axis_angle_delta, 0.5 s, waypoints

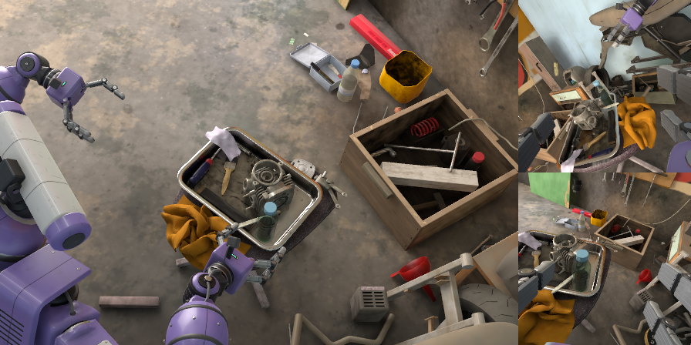R 674 -200 668, 81 36 -46, 39 -92 -3, 121. L 491 286 703, 48 -86 -17, -87 -43 -25, 128. Camera 251 -699 2062, 32 41 -85, 86 -50 9

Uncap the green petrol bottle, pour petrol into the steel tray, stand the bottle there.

right position: 2.3 8.2 -8.0; rotation: -0.05 0.07 -1.00 15.6; gripper: 10.0
left position: 9.2 -4.0 -0.5; rotation: 0.94 0.35 0.07 18.9; gripper: 6.8
